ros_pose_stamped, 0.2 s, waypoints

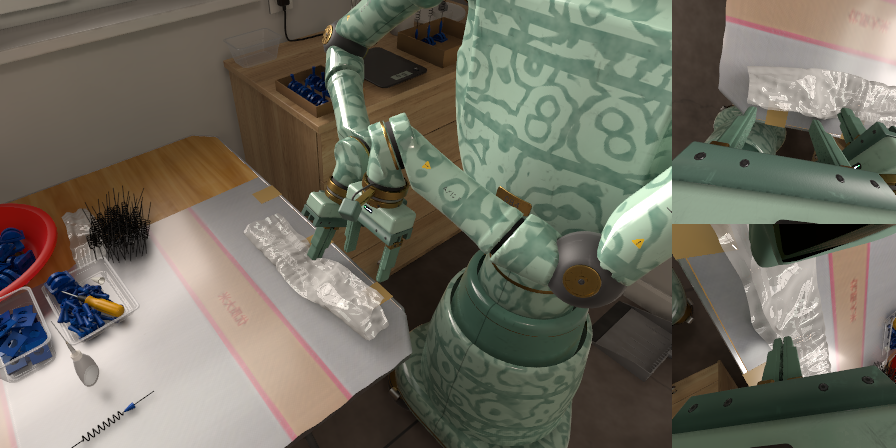R 345 -257 726, 50 -3 -87, 87 -3 50, 2. L 327 -128 804, 23 -1 -97, 0 -100 1, 74. Camera 675 274 1368, -43 -60 -67, -80 60 -3
right_pose: {position: {x: 0.3450, y: -0.2573, z: 0.7261}, orientation: {x: 0.694, y: 0.672, z: 0.175, w: 0.188}}
right_gripper: {position: 0.0017}
left_pose: {position: {x: 0.3272, y: -0.1284, z: 0.8038}, orientation: {x: 0.994, y: 0.000, z: 0.113, w: 0.003}}
left_gripper: {position: 0.0742}

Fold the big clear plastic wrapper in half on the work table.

right_pose: {position: {x: 0.3454, y: -0.2575, z: 0.7262}, orientation: {x: 0.694, y: 0.672, z: 0.175, w: 0.188}}
right_gripper: {position: 0.0052}
left_pose: {position: {x: 0.3492, y: -0.1287, z: 0.8162}, orientation: {x: 0.998, y: 0.000, z: 0.056, w: 0.003}}
left_gripper: {position: 0.0767}
